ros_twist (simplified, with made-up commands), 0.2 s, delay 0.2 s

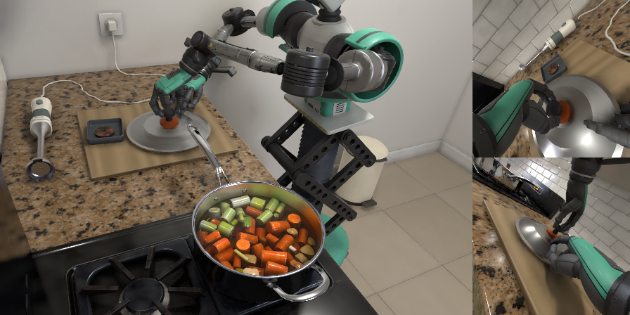R 454 -117 926, 35 31 -89, 68 57 46, 0, tips 33 78 95, 29 110 121, 5 40 64, -10 37 59, -22 37 54. L 541 -28 994, 0 1 -100, -100 7 0, 31, tips 15 -24 124, 24 -70 125, 5 -70 125, -10 -41 57, -22 -42 52. Base. Camera 800 932 1521, -38 -73 -57, -91 42 7

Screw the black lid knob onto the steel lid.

right_twist: {linear: {x: 0.000, y: 0.000, z: 0.000}, angular: {x: 0.00, y: 0.00, z: 0.00}}
right_gripper: {position: 0.000}
right_thumb: {thumb_x: 0.000, thumb_y: 0.000, thumb_z: 0.000}
right_index: {index_x: 0.000, index_y: 0.000, index_z: 0.000}
right_middle: {middle_x: 0.000, middle_y: 0.000, middle_z: 0.000}
right_ring: {ring_x: 0.000, ring_y: 0.000, ring_z: 0.000}
right_little: {little_x: 0.000, little_y: 0.000, little_z: 0.000}
left_twist: {linear: {x: 0.000, y: -0.001, z: 0.002}, angular: {x: -0.01, y: 0.00, z: -1.74}}
left_gripper: {position: 0.017}
left_thumb: {thumb_x: -0.003, thumb_y: 0.013, thumb_z: 0.007}
left_index: {index_x: 0.001, index_y: -0.005, index_z: 0.003}
left_middle: {middle_x: 0.000, middle_y: 0.000, middle_z: 0.000}
left_ring: {ring_x: 0.000, ring_y: 0.000, ring_z: 0.000}
left_little: {little_x: 0.000, little_y: 0.000, little_z: 0.000}
cmd_vel: {linear: {x: 0.000, y: 0.000}, angular: {z: 0.00}}
